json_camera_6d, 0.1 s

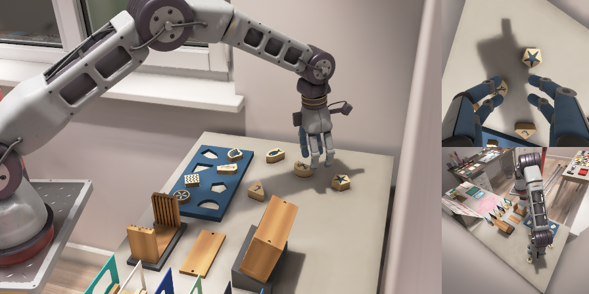R 239 26 1274, 13 85 51, 16 49 -85, 44, tips 18 -30 147, 18 30 147, -18 30 146, -18 -30 146. Base. Camera 785, -6 -85 -53
{"arm": {"position": [0.239, 0.026, 1.274], "rotation": [0.979, -0.189, 0.071, 0.157, 0.495, -0.855], "gripper": 0.044, "thumb": [0.018, -0.030, 0.147], "index": [0.018, 0.030, 0.147], "middle": [-0.018, 0.030, 0.146], "ring": [-0.018, -0.030, 0.146]}, "base": [0.000, 0.000, 0.000]}

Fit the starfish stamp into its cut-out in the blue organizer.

{"arm": {"position": [0.281, 0.049, 1.258], "rotation": [0.990, -0.132, 0.046, 0.108, 0.514, -0.851], "gripper": 0.043, "thumb": [0.018, -0.030, 0.147], "index": [0.018, 0.030, 0.147], "middle": [-0.018, 0.030, 0.147], "ring": [-0.018, -0.030, 0.146]}, "base": [0.000, 0.000, 0.000]}
